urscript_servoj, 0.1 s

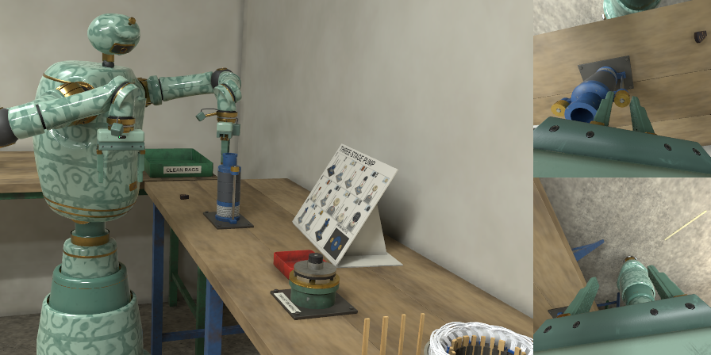R joints 138 101 -115 131 146 -136 143, 293 -431 1067, 0 -1 -100, -86 -50 0, 86. L joints 109 24 -98 104 -111 101 54, 438 68 1047, 0 -1 -100, -12 99 -1, 30. Torso joints 342. Base. Camera 926 -1899 1412, -17 96 -20, 98 18 5
servoj([2.4071, 1.7597, -2.0034, 2.2877, 2.5458, -2.3752, 2.5019]) # right
rq_move(56) # right
servoj([1.8971, 0.4265, -1.7140, 1.8157, -1.9416, 1.7662, 0.9433]) # left
rq_move(186) # left
set_torso([0.342])
set_base([0.000, 0.000, 0.0000])

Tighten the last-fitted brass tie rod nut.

servoj([1.8610, 0.4318, -1.6718, 1.8181, -1.9904, 1.8113, 1.4114]) # left
set_base([0.000, 0.000, 0.0001])
